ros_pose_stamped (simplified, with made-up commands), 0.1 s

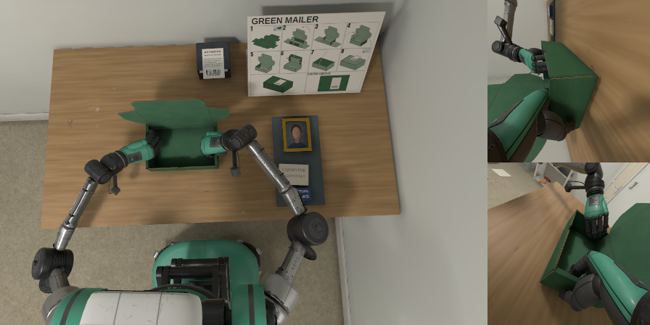R 559 -102 834, -1 0 -100, 10 100 0, 4, tips 16 28 124, 22 46 124, 6 48 125, -12 50 121, -27 51 109. L 613 123 845, 74 -3 -67, 3 100 0, 4, tips 15 -42 123, 21 -61 124, 3 -60 124, -12 -61 122, -27 -61 109. Base. Camera 325 -197 1928, 18 -1 -98, -3 -100 0
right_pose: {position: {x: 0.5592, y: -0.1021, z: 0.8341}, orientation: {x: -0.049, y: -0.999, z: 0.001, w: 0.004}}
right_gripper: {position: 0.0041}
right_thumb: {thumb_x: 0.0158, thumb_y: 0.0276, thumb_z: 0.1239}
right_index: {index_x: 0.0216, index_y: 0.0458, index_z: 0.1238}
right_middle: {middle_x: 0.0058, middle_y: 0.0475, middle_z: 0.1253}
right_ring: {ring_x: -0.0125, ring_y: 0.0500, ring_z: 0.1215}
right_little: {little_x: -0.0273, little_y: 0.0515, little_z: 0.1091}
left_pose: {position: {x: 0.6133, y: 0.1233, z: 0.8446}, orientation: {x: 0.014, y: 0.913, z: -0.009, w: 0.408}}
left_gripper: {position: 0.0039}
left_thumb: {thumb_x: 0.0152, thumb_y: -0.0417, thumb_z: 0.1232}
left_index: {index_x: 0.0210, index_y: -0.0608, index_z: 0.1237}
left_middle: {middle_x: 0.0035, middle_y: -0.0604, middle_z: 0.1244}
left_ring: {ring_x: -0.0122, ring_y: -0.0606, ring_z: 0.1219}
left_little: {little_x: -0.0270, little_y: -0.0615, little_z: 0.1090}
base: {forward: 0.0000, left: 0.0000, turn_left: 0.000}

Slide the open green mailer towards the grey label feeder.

right_pose: {position: {x: 0.5580, y: -0.1011, z: 0.8352}, orientation: {x: -0.052, y: -0.999, z: 0.001, w: 0.002}}
right_gripper: {position: 0.0000}
right_thumb: {thumb_x: 0.0185, thumb_y: 0.0553, thumb_z: 0.1139}
right_index: {index_x: 0.0196, index_y: 0.0364, index_z: 0.1192}
right_middle: {middle_x: 0.0049, middle_y: 0.0365, middle_z: 0.1184}
right_ring: {ring_x: -0.0118, ring_y: 0.0462, ring_z: 0.1197}
right_little: {little_x: -0.0268, little_y: 0.0501, little_z: 0.1085}
left_pose: {position: {x: 0.6117, y: 0.1248, z: 0.8458}, orientation: {x: 0.013, y: 0.913, z: -0.011, w: 0.408}}
left_gripper: {position: 0.0003}
left_thumb: {thumb_x: 0.0144, thumb_y: -0.0628, thumb_z: 0.1132}
left_index: {index_x: 0.0204, index_y: -0.0504, index_z: 0.1197}
left_middle: {middle_x: 0.0042, middle_y: -0.0506, middle_z: 0.1197}
left_ring: {ring_x: -0.0118, ring_y: -0.0570, ring_z: 0.1208}
left_little: {little_x: -0.0270, little_y: -0.0612, little_z: 0.1090}
base: {forward: 0.0017, left: -0.0016, turn_left: 0.001}
